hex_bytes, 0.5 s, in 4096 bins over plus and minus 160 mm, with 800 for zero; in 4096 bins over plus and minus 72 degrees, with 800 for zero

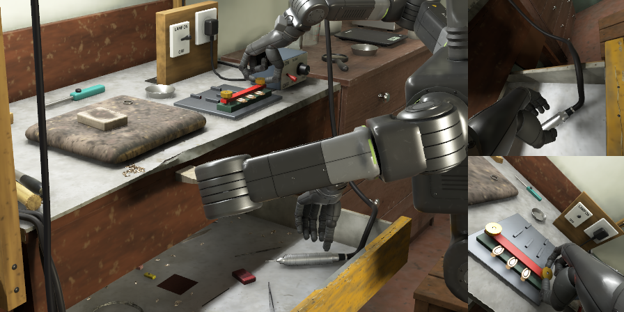R 72 500 1771, 0 100 1, -88 -1 48, 10, tips 14 29 107, 18 64 109, 7 44 63, -10 42 56, -22 41 51. L 200 745 1457, -4 99 -14, 16 -13 -98, 40, tips 15 -20 124, 21 -74 126, 4 -74 125, -13 -75 122, -28 -76 110. Base. Camera 1458, 1 36 93, 100 -2 0

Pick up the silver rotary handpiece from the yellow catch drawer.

7F98047FE8007FD805FFF81580E7FD80080080080080D7F48008008008008008008057E28CD83E80880C95C800800800800800800800800800800800800800800800800800800
